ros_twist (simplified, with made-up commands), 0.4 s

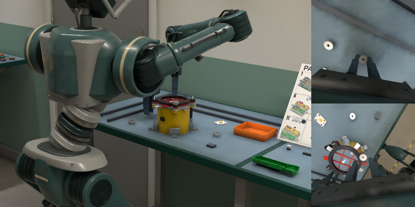R 368 -97 173, 0 0 -100, -82 -58 0, 32. L 475 120 31, 0 0 -100, 99 14 0, 24. Base. Camera -1089 -1207 659, 74 61 -28, 64 -77 1

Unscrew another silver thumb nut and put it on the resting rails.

right_twist: {linear: {x: 0.000, y: 0.000, z: 0.000}, angular: {x: 0.00, y: 0.00, z: 0.00}}
right_gripper: {position: 0.032}
left_twist: {linear: {x: -0.001, y: 0.001, z: -0.031}, angular: {x: 0.00, y: 0.00, z: 0.00}}
left_gripper: {position: 0.015}
cmd_vel: {linear: {x: 0.000, y: 0.000}, angular: {z: 0.000}}
